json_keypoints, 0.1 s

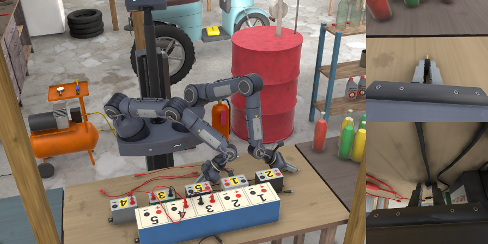R 419 99 16, 0 -71 -71, 100 0 0, 20. L 428 575 16, 12 81 -57, 99 -14 0, 11. Base. Camera 1856 -227 1282, -83 16 -53, 22 97 -5
{"right": {"points": [418.7, 183.7, 100.5, 399.0, 98.5, 15.9, 438.7, 98.7, 15.8]}, "left": {"points": [414.2, 477.6, 84.3, 443.4, 572.9, 15.7, 412.6, 577.2, 15.7]}, "base": [0.0, 0.0, 0.000]}

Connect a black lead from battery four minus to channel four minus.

{"right": {"points": [418.1, 183.6, 101.5, 408.4, 99.1, 16.2, 428.4, 99.1, 16.2]}, "left": {"points": [414.6, 477.8, 84.2, 438.3, 573.9, 15.6, 418.5, 576.7, 15.6]}, "base": [-0.1, -0.1, 0.000]}
